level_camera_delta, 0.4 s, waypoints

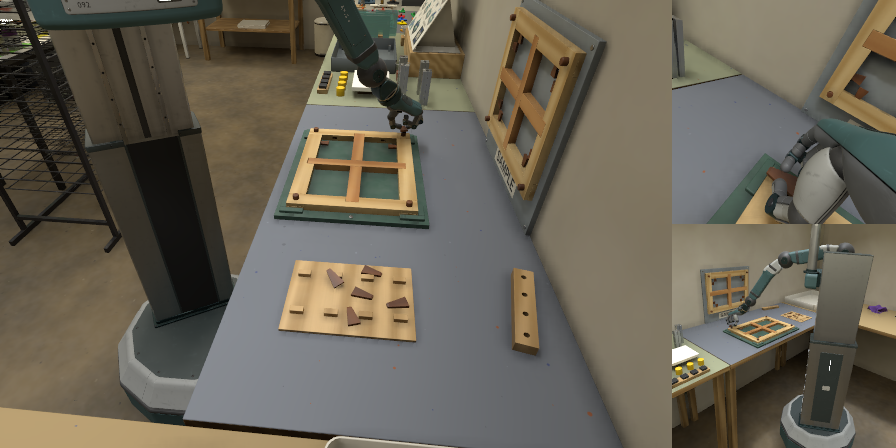R 207 520 1120, 0 95 30, 100 0 1, 4, tips 17 32 107, 18 58 108, 7 45 62. Base. Camera 1366, 1 62 79, 100 -1 0

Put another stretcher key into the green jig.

R500505500500500500496t500504497i501493496m500500500 B500500500
